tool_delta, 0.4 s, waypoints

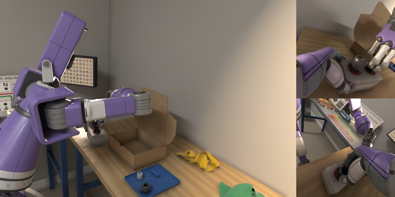R -261 533 1133, 0 100 0, -89 0 46, 25, tips 15 25 124, 24 65 126, 6 65 125, -10 43 56. L -301 581 1212, 38 54 -75, -89 1 -45, 70, tips 15 -4 124, 24 -90 126, 6 -89 125, -10 -43 55. Base. Camera 626, 2 29 96, 100 -6 0

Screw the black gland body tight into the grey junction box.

R500500500499500505507t501497500i500504500m500504500r500499500 L499499500500500500486t502469496i499515500m499516498r500500500 B500500500
